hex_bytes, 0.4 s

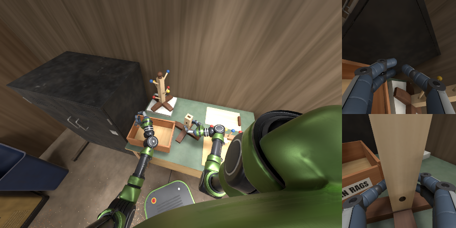R 132 769 473, -66 32 69, 71 -6 70, 39, tips 0 -27 145, 12 29 146, -12 29 146. L -233 663 485, -62 23 75, 41 -72 56, 10, tips 0 14 145, 12 -13 147, -12 -13 147. Camera 882, 0 80 60, 100 0 0

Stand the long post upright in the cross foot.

7AE7FB80E800800800CF98008008008008008008008008008007FF804800800800EC0800800800800800800800800800
